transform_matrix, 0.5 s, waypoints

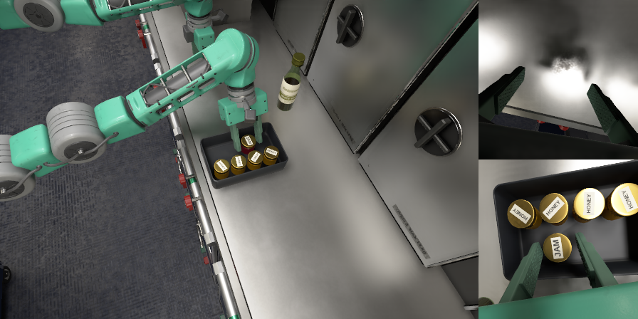R 676 -316 1119, 2 -42 -91, -100 -6 0, 53. L 665 15 1122, 1 0 -100, 0 -100 0, 104. Base. Camera 451 -668 1755, 25 43 -87, 92 -40 7
right matrix: 0.056 -0.998 0.023 0.676 -0.904 -0.060 -0.422 -0.316 0.423 0.003 -0.906 1.119; gripper: 0.053
left matrix: 1.000 -0.004 0.005 0.665 -0.004 -1.000 0.003 0.015 0.005 -0.003 -1.000 1.122; gripper: 0.104
base: 0.000 0.000 0.000

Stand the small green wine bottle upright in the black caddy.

right matrix: 0.212 -0.958 0.193 0.690 -0.839 -0.280 -0.467 -0.304 0.502 -0.063 -0.863 1.204
left matrix: 1.000 -0.004 0.005 0.666 -0.004 -1.000 0.003 0.015 0.005 -0.003 -1.000 1.123
